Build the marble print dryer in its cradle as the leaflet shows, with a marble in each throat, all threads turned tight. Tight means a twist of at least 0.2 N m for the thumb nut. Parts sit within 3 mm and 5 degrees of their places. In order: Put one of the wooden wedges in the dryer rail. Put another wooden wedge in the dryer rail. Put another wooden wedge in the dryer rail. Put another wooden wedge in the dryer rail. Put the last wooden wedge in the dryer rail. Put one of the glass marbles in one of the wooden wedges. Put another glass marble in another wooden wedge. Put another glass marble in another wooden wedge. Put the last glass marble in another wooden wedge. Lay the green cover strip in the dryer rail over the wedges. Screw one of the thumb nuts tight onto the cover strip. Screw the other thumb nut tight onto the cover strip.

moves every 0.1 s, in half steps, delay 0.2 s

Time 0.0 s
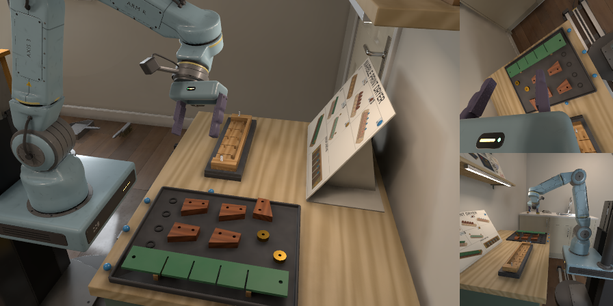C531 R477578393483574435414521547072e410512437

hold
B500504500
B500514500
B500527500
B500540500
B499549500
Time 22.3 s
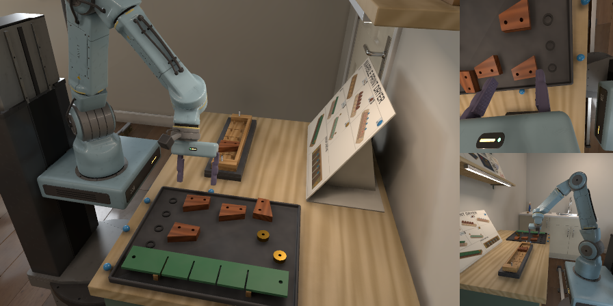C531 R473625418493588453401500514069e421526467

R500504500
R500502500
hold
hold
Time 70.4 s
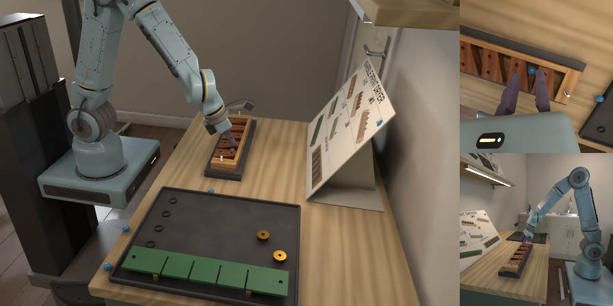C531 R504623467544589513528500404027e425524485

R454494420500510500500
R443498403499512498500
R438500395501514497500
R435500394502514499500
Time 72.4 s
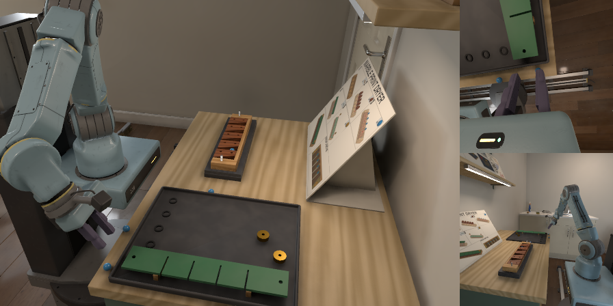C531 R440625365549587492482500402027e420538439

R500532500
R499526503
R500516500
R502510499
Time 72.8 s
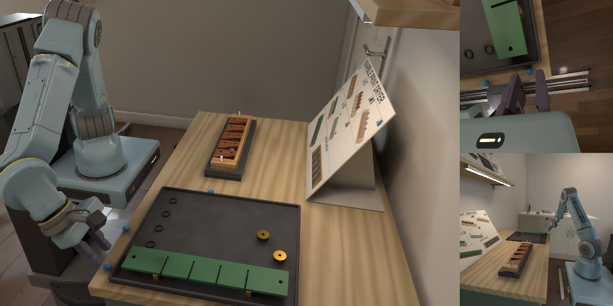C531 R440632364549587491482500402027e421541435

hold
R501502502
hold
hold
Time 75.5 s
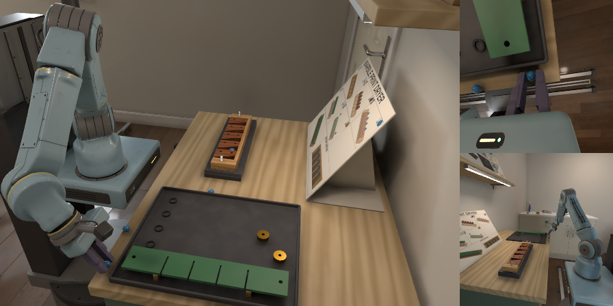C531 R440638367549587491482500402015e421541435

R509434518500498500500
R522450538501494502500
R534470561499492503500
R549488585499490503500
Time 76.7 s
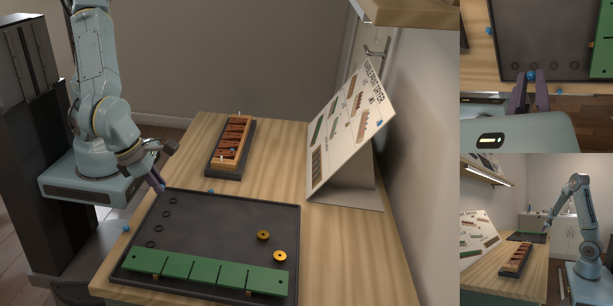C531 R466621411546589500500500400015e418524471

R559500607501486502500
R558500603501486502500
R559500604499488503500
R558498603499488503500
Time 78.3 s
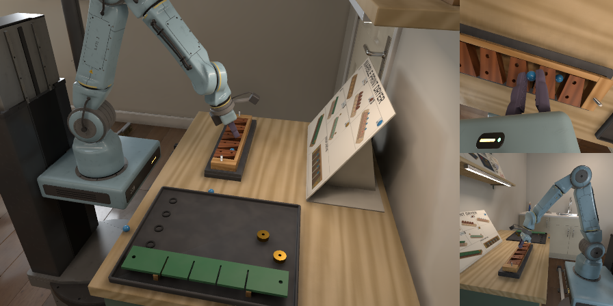C531 R507628481539591511528500404015e429525490

hold
hold
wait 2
R500504500
R500508500
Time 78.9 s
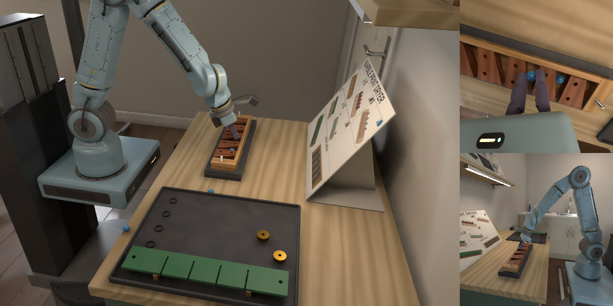C531 R507628481539591511528500404015e430525490

R500510500
R500508500
R500506500
hold
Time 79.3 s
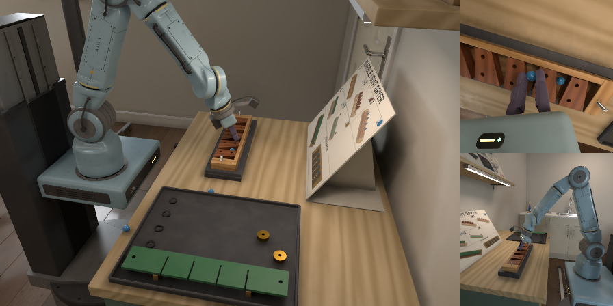C531 R507630481539591511528500404015e431525489

hold
hold
R500500500500500500512
hold
hold
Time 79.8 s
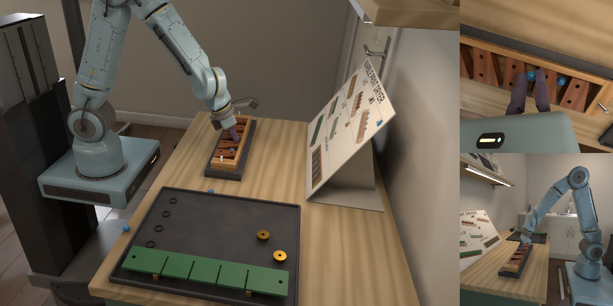C531 R507630481539591511528500404015e431525489

hold
hold
R500498500
hold
hold
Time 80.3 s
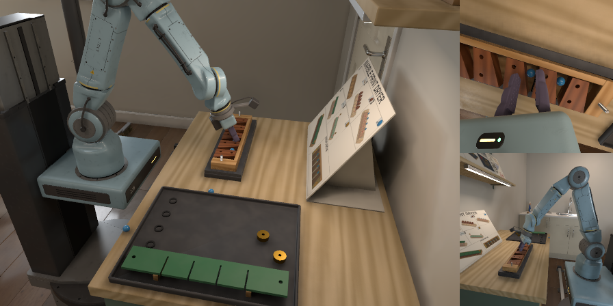C531 R507630481539591511528500404027e431525489

hold
hold
R500490500
R499478498
R500464496499498503500
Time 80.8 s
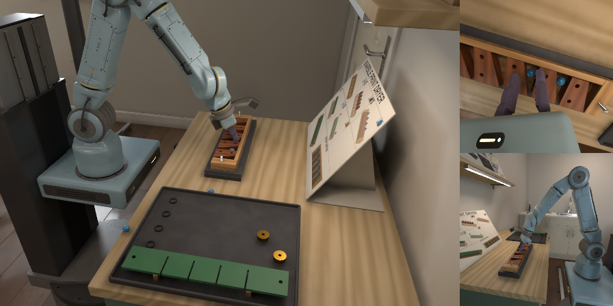C531 R507629481539591511528500404027e431525490

R498458489498492504500
R491468470497480507500
R485484446496466512500
R481496417490448518500e522510460
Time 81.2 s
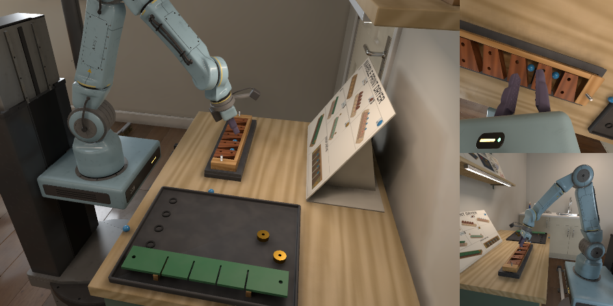C531 R506622478536592513535499406027e426524490

R475502397485434521500
R471504383482428521500
R470506382480426520500
R471510383476430515500
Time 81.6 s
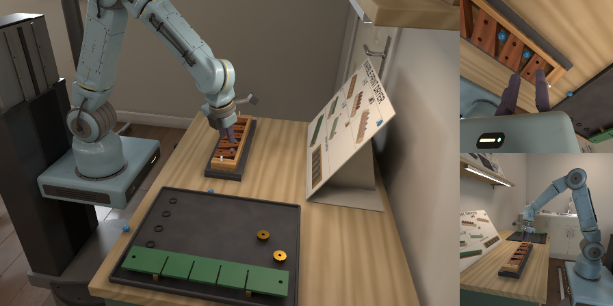C531 R500621457515598515573499432027e432526481

R475516390477434512500
R480522413482446509500
R489530441486462504500
R495534470491480501500
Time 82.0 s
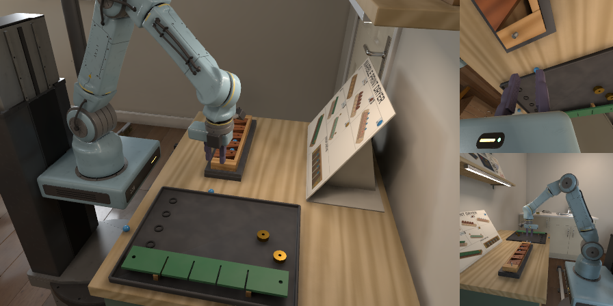C531 R494624434501600504596500473027e437530473

R497536488
R499530498
R500524500
R501516502
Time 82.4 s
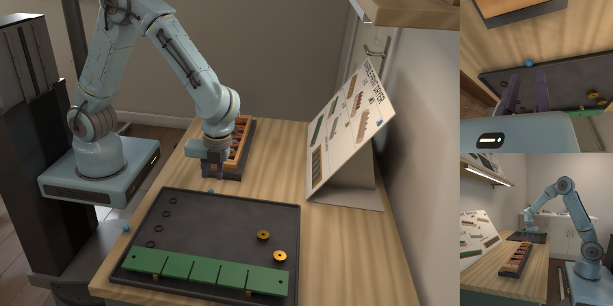C531 R493631430500600500598500482027e441532470

R500510500
R500504500
hold
hold
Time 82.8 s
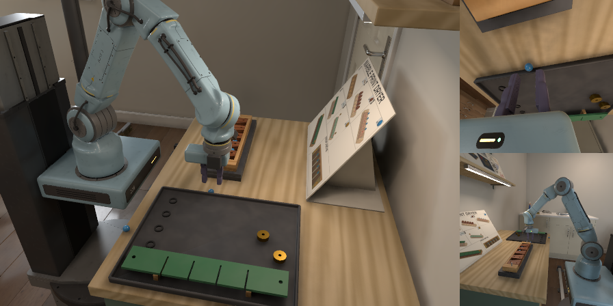C531 R494634430500600500598500482027e442533469

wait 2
R498506501
R497512499
R496514498
R494514499
R496520500
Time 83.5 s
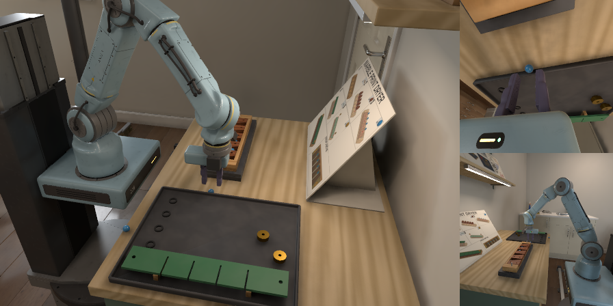C531 R493636430500600500598500481027e442534469

R496526500
R496524500
R494516502
hold
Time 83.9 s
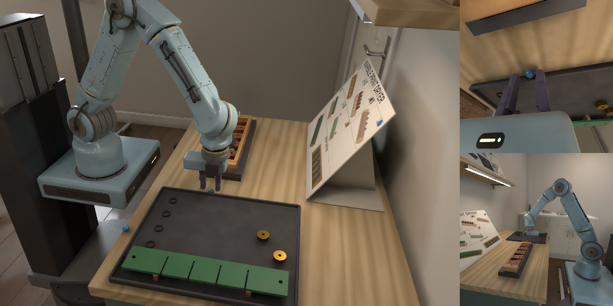C531 R492640430500600500598500482027e444535468

hold
R499500498500500500486
hold
R500500500
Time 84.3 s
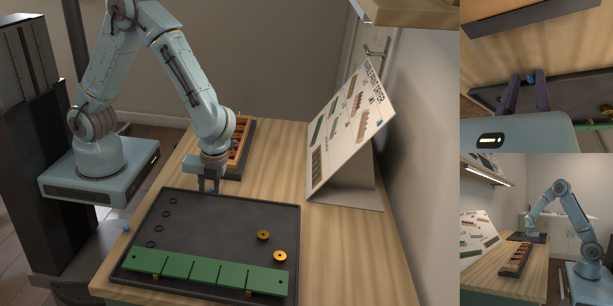C531 R492642431500600500598500482027e444535467

hold
hold
hold
R500490500
R500476500
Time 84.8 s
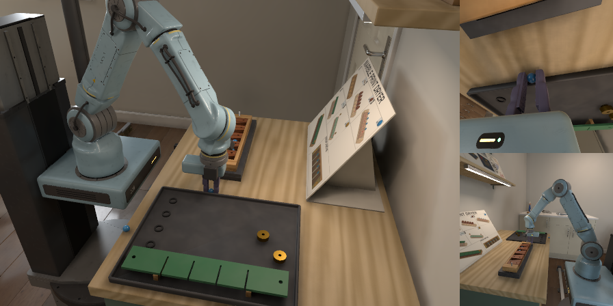C531 R491642431500600500598500482015e444535467

R500456500
R501440502
R501430509500502500500
R504434521503508501500
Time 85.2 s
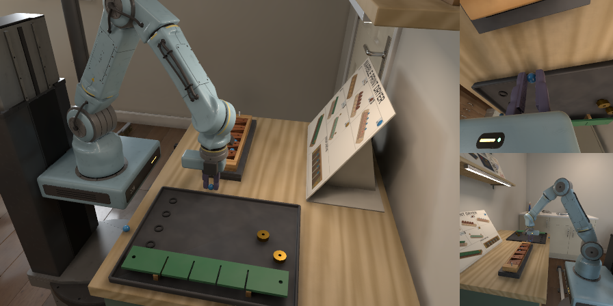C531 R492635431500600500598500481015e440532470

R512452545506518498500
R519472571510528496500
R523490596514538496500
R528496610517544494500
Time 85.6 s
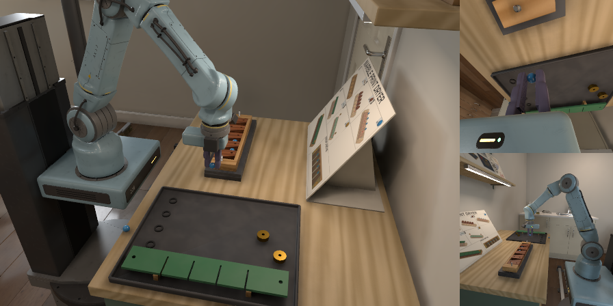C531 R493622438501600503596500472015e435528476

R532500617516548492500
R532500617515548490500
R531500620516548488500
R530500618515548486500
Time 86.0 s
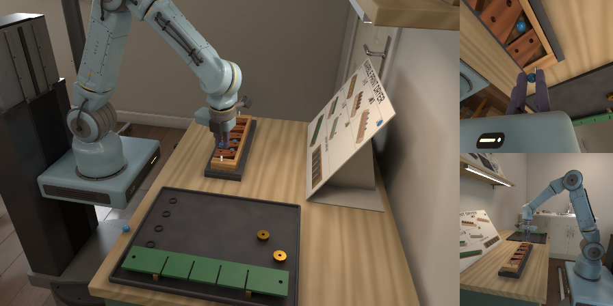C531 R500621462509599513581500442015e432526484

R531500616512546485500
R532502614512546485500
R530504607509544485500
R526512597508540486500
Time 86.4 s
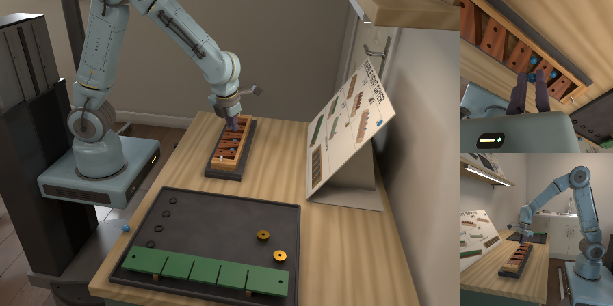C531 R507622487525596516555500417015e429525493

R521518574504530488500
R515522550504520491500
R509520525502512496500
R503518508
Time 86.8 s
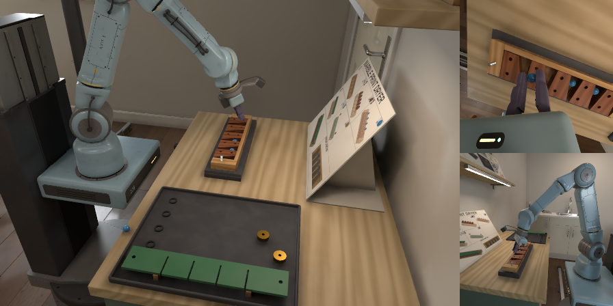C531 R513624506537592512531500405015e431525500

R500512500
R500508500
R500504500
hold
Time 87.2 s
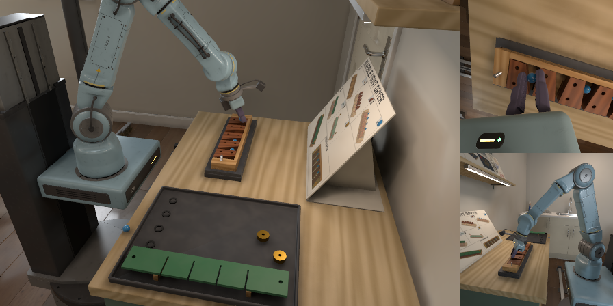C531 R513628508539592511528500404015e433526501

hold
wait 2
R500504500
R500510500
R500512500501500497500
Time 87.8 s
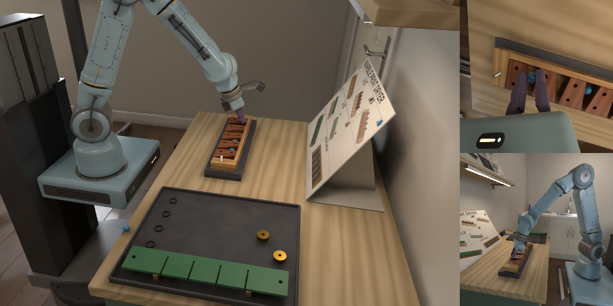C531 R513628508539592511528500404015e433526501

R500510500
hold
R500502500
hold
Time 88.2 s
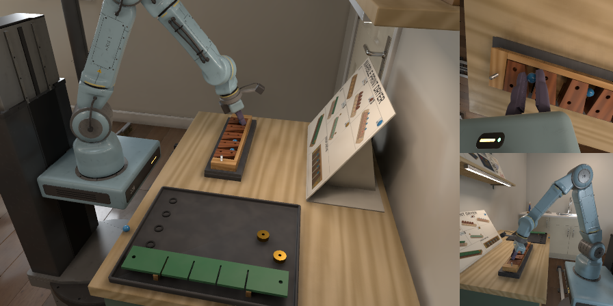C531 R513630508540591511528500404015e434527501

hold
R500500500500500500512
hold
hold
hold
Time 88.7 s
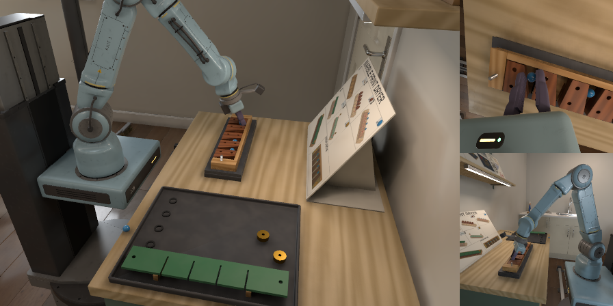C531 R513630508540591512528500404026e434527501

hold
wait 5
R500488500
R499476498
R498462497
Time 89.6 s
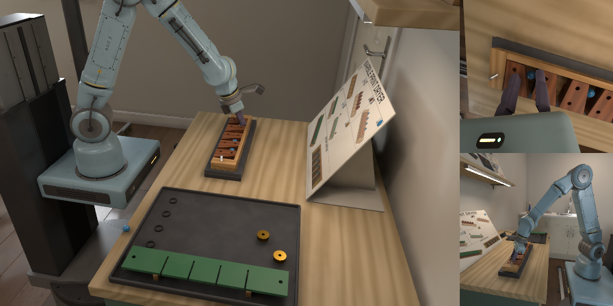C531 R513630508540591512528500404027e434527501

R494458490
R481468470500504500500
R469484448500506500500
R456494424500508500500
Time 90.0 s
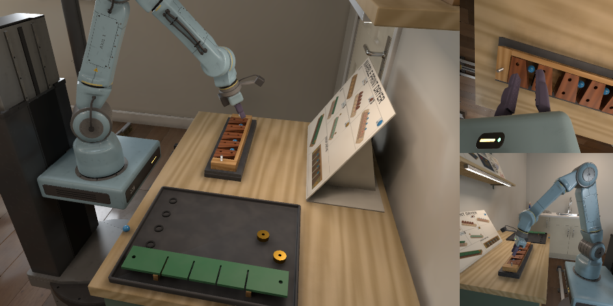C531 R511622505540591511527500404027e427524499

R446498404500512500500
R440498394499512498500
R440500394499512498500
R439502392502514499500
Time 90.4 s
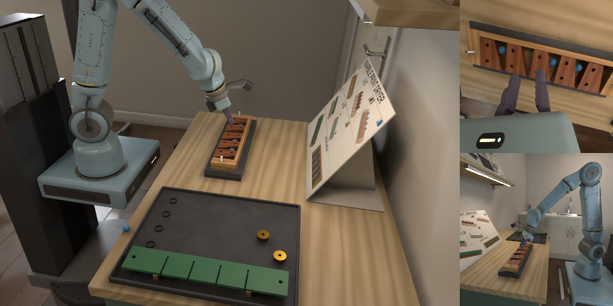C531 R500621485541591508520500402027e418521493

R439502392502514499500
R439500392499512498500
R438500395499512498500
R438502395500512500500
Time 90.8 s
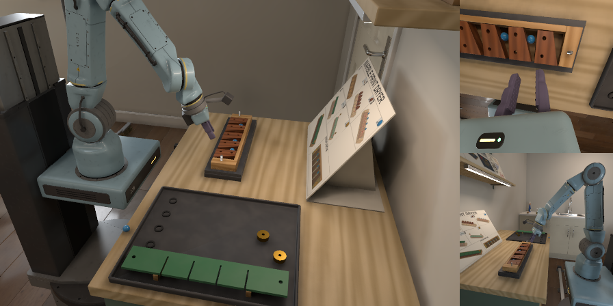C531 R486621462543590505510500401027e410520488

R439502392500512500500
R440500391499512498500
R439500392499512498500
R440500394500514500500
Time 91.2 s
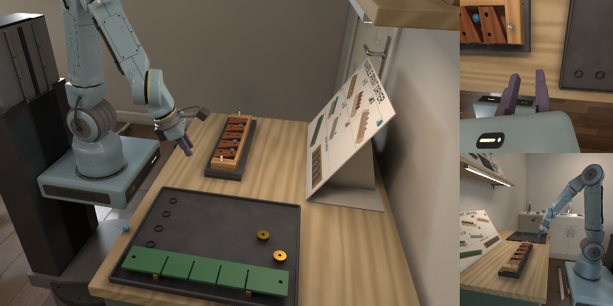C531 R472621439544590501501500400027e409520484

R439502392500514500500
R439502392499512498500
R439502392499512498500
R439506397499512498500
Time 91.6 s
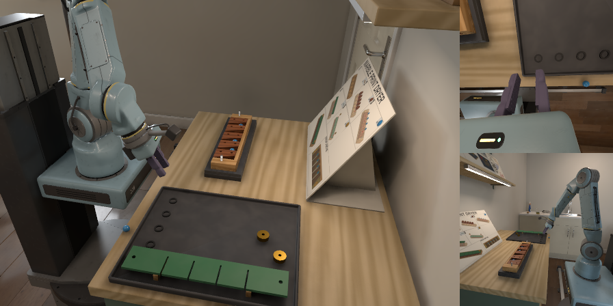C531 R458621415545589496492500400027e414522476

R444514405499512498500e520520435
R457522425500510500500
R469528448500506500500
R485534472
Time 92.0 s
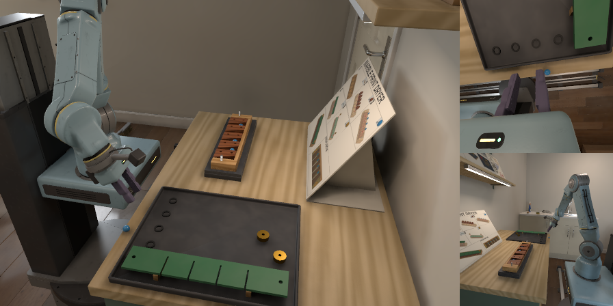C531 R446624395545589493483500401027e419527462

R494534487
R499530498
R500524500500502500500
R501516502
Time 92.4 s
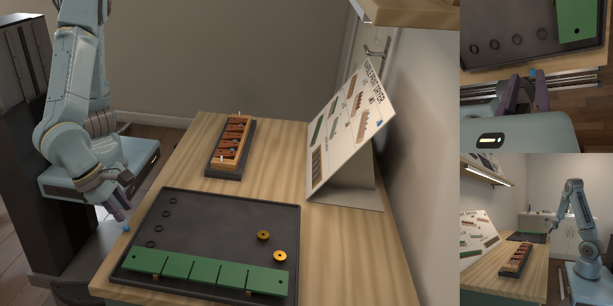C531 R444631392545589492482500402027e422530455

R501510502
hold
R500502500
hold
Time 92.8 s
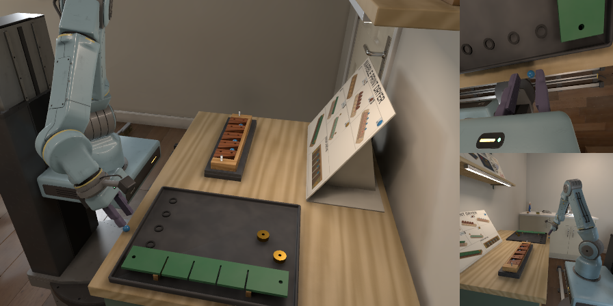C531 R444633392545589492482500402027e423531454

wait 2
R498506501
R499510503
R499514503
R499514503
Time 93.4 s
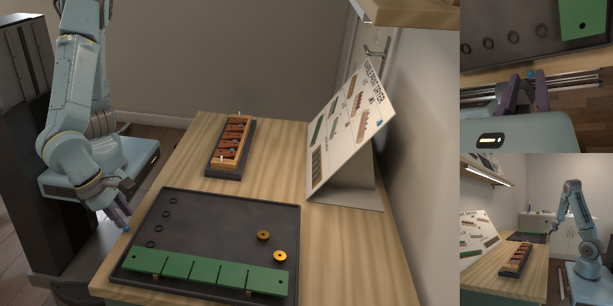C531 R444635392545589492482500402027e423531453

R499520503
R499526503
R500524504
R500516507
